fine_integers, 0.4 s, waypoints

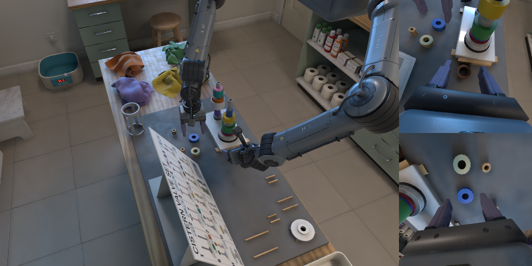R 501 12 842, 0 0 -100, 98 -18 0, 64. L 398 169 849, 0 -73 -68, -100 0 0, 62. Base. Camera 741 789 1697, -22 -65 -73, -94 35 -2
50097,1212,84234,-24090,-20163,-7,6382,39786,16920,84863,17287,-17388,7592,6193,0,0,0

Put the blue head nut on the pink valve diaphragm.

50101,1347,80571,-24081,-20163,-17,6383,39758,16931,84871,17294,-17386,7590,6193,10,-7,2
